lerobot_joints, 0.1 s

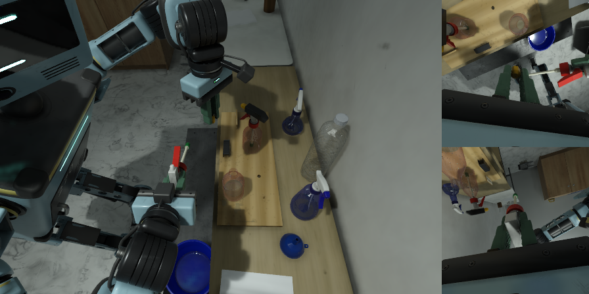R joints 88 47 -36 121 -69 66 154, 441 -85 262, -1 91 -42, -100 0 3, 16. L joints 145 18 -83 81 -68 102 32, 517 49 320, 0 -9 -100, -59 -81 8, 16. Torso joints 320. Base. Camera 572 -330 720, -6 58 -81, 100 3 -5
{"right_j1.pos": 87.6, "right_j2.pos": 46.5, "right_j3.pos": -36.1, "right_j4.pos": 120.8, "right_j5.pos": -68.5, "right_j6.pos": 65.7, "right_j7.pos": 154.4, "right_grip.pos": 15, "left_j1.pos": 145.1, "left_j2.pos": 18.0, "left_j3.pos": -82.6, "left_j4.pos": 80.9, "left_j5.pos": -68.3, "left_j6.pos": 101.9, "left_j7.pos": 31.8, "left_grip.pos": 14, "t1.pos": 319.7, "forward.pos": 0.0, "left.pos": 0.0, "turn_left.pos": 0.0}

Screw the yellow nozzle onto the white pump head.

{"right_j1.pos": 87.3, "right_j2.pos": 46.6, "right_j3.pos": -36.1, "right_j4.pos": 120.8, "right_j5.pos": -68.6, "right_j6.pos": 65.7, "right_j7.pos": 154.3, "right_grip.pos": 0, "left_j1.pos": 148.6, "left_j2.pos": 15.8, "left_j3.pos": -80.2, "left_j4.pos": 75.9, "left_j5.pos": -65.3, "left_j6.pos": 104.5, "left_j7.pos": 31.5, "left_grip.pos": 0, "t1.pos": 321.0, "forward.pos": 0.0, "left.pos": 0.1, "turn_left.pos": 0.0}
